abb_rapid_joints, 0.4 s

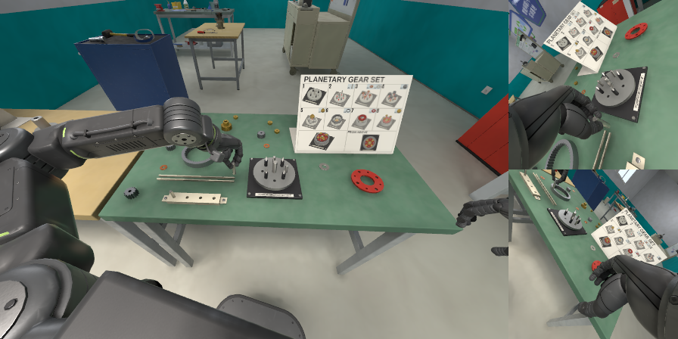R joints 59 111 -48 132 113 -56 -12, 353 -340 190, 0 -1 -100, 82 58 0, 40, tips 13 13 105, 18 66 105, 3 65 105, -10 66 102, -23 68 92. L joints 87 66 -79 133 69 -70 46, 443 174 143, -1 0 -100, -91 41 1, 3, tips 13 -31 104, 20 -48 105, 6 -45 105, -8 -35 50, -18 -34 45. Torso joints 646. Base. Head 16 47. Camera 128 21 495, 65 18 -74, 27 -96 0
T_ROB_R: MoveAbsJ [58.7,110.8,-47.8,131.9,113.2,-55.6,-12.1], vmax, fine, tool0;
T_ROB_R: g_MoveTo 39.8;
T_ROB_R: Set_thumb [12.6,13.1,104.6];
T_ROB_R: Set_index [17.6,65.6,105.1];
T_ROB_R: Set_middle [3.4,65.3,105.3];
T_ROB_R: Set_ring [-10.5,66.4,102.3];
T_ROB_R: Set_little [-22.9,67.9,91.8];
T_ROB_L: MoveAbsJ [86.7,66.2,-78.6,132.9,69.4,-70.3,45.7], vmax, fine, tool0;
T_ROB_L: g_MoveTo 2.6;
T_ROB_L: Set_thumb [12.9,-31.5,104.1];
T_ROB_L: Set_index [19.5,-48.0,105.2];
T_ROB_L: Set_middle [5.6,-45.5,105.2];
T_ROB_L: Set_ring [-8.5,-35.2,49.9];
T_ROB_L: Set_little [-18.4,-34.4,45.4];
Set_torso [645.7];
Set_base [0.0,0.0,0.0];
Set_head [15.7,47.4];

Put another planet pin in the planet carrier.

T_ROB_R: MoveAbsJ [58.1,111.1,-47.2,131.8,113.7,-55.4,-12.3], vmax, fine, tool0;
T_ROB_R: g_MoveTo 40.0;
T_ROB_R: Set_thumb [12.7,13.0,104.6];
T_ROB_R: Set_index [17.6,66.1,105.6];
T_ROB_R: Set_middle [3.4,65.5,105.4];
T_ROB_R: Set_ring [-10.5,66.3,102.3];
T_ROB_R: Set_little [-22.6,67.4,92.0];
T_ROB_L: MoveAbsJ [94.1,44.8,-89.1,121.5,63.1,-70.7,59.4], vmax, fine, tool0;
T_ROB_L: g_MoveTo 0.0;
T_ROB_L: Set_thumb [13.0,-36.3,103.2];
T_ROB_L: Set_index [18.7,-44.2,104.0];
T_ROB_L: Set_middle [5.2,-44.1,104.4];
T_ROB_L: Set_ring [-8.9,-34.7,50.6];
T_ROB_L: Set_little [-17.8,-33.6,45.9];
Set_torso [644.8];
